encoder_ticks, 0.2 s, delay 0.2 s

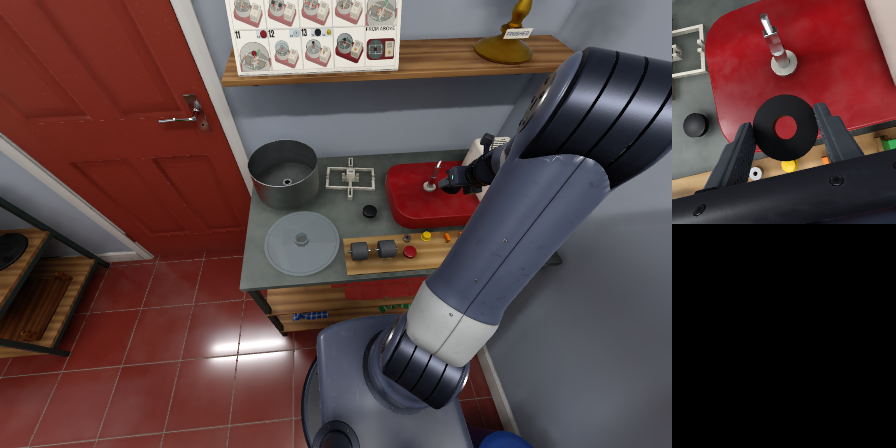R joints 38 32 96 40 31 112, 506 -254 215, 54 0 -84, -2 -100 -1, 55. Torso joints 539. Base. Camera 12 145 773, 57 -6 -82, -11 -99 0
2480,2415,3145,2506,2398,3319,55,539,0,0,2048

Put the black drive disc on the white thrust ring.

2437,2458,2998,2396,2464,3480,45,539,0,0,2048
